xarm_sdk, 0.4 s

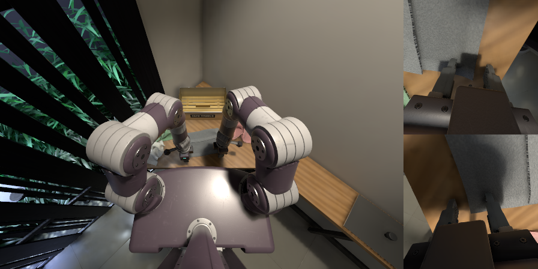R 322 -108 818, 1 1 -100, 100 10 1, 49. L 293 93 817, 1 0 -100, -100 -10 -1, 49. Base. Head 0 63. Camera 6 0 1662, 45 0 -89, 0 -100 0
right.set_servo_cartesian([322.2, -107.5, 818.3, 179.6, -0.3, 95.5])
right.set_gripper_position(442)
left.set_servo_cartesian([293.4, 93.0, 816.6, -179.7, -0.1, -84.5])
left.set_gripper_position(442)
base.move(0.0, 0.0, 0.0)
head.move(0.1, 62.9)

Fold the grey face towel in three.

right.set_servo_cartesian([322.8, -107.5, 816.0, 179.4, -0.3, 95.5])
left.set_servo_cartesian([293.3, 92.8, 813.9, -179.5, -0.2, -84.5])
